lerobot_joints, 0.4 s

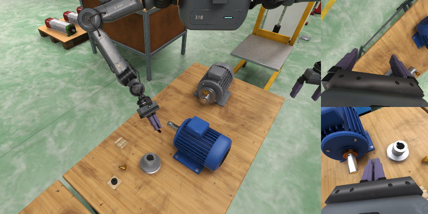R joints 55 71 -112 111 8 -11 -119, 418 -259 127, 56 47 -68, 65 -76 1, 8. L joints -12 94 -1 126 -66 -2 -56, 351 405 283, 13 -13 -98, -3 -99 13, 94. Torso joints 651. Base. Camera 1057 -233 924, -70 -1 -72, -2 100 0
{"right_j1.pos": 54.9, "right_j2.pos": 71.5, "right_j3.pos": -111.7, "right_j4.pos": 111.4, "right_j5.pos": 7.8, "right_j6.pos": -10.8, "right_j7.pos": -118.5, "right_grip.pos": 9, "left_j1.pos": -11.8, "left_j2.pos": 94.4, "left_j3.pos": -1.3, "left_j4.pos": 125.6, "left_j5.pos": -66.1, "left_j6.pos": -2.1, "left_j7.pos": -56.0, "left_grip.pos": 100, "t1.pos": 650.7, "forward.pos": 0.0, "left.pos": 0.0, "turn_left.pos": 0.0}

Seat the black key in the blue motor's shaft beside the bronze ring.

{"right_j1.pos": 58.0, "right_j2.pos": 68.5, "right_j3.pos": -112.8, "right_j4.pos": 117.6, "right_j5.pos": 2.8, "right_j6.pos": -12.2, "right_j7.pos": -122.7, "right_grip.pos": 0, "left_j1.pos": -13.0, "left_j2.pos": 94.5, "left_j3.pos": -0.5, "left_j4.pos": 125.6, "left_j5.pos": -65.8, "left_j6.pos": -2.3, "left_j7.pos": -56.0, "left_grip.pos": 100, "t1.pos": 652.1, "forward.pos": -0.1, "left.pos": -0.1, "turn_left.pos": 0.0}
